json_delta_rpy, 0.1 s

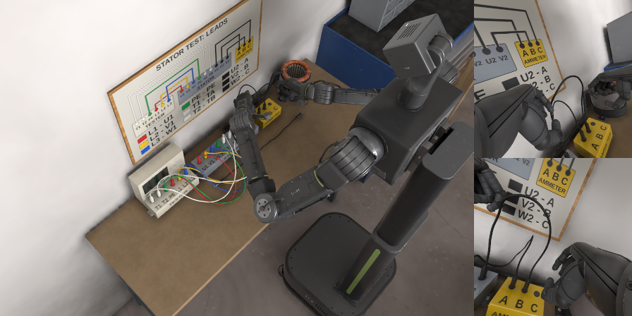R 524 -56 991, 43 29 -86, 90 -22 38, 8, tips 15 24 90, 15 54 91, 5 36 62, -9 33 55, -18 32 50. L 539 82 1046, 10 -55 -83, -82 43 -38, 8, tips 14 -25 90, 15 -54 92, 5 -37 63, -8 -34 55, -18 -33 50. Base. Camera -161 885 2383, 37 -38 -85, -71 -70 1

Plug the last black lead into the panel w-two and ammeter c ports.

{"right": {"position": {"x": -1.7, "y": -3.1, "z": -1.5}, "rotation": {"roll": -3.6, "pitch": -0.8, "yaw": 1.0}}, "left": {"position": {"x": -4.8, "y": 0.2, "z": -2.4}, "rotation": {"roll": 2.6, "pitch": -2.8, "yaw": 1.0}}}
